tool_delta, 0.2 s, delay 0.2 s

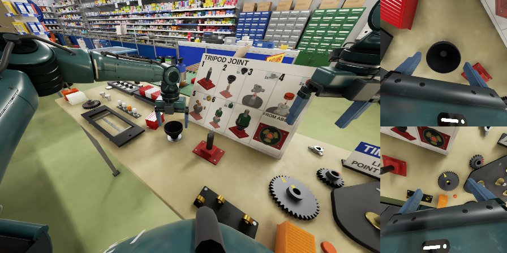R 316 189 254, 0 100 0, 99 0 -11, 110. L -74 340 434, -1 100 0, 99 1 -10, 104. Base. Camera 421, 0 63 77, 100 0 0

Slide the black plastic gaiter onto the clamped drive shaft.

R500500500 L500500532500500500500 B500500500
